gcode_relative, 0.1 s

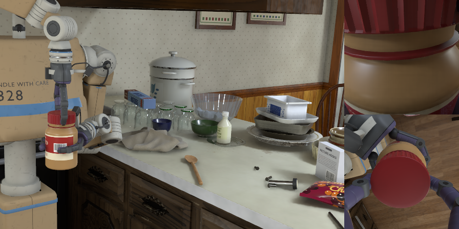R 301 -1 251, 0 0 -100, 95 -30 0, 64, tips 0 -42 145, 0 39 146. L 320 -34 170, 50 -87 -6, -87 -50 -1, 39, tips 0 33 142, 0 -23 142. Camera 1432 -561 527, -75 63 -21, 64 77 4

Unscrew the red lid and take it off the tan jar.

T1 G91 G1 X0.4 Y0.3 Z0.2 A0.0 B0.0 C4.7 S49.6
T2 G91 G1 X0.0 Y0.0 Z0.0 A0.0 B0.0 C0.0 S24.9
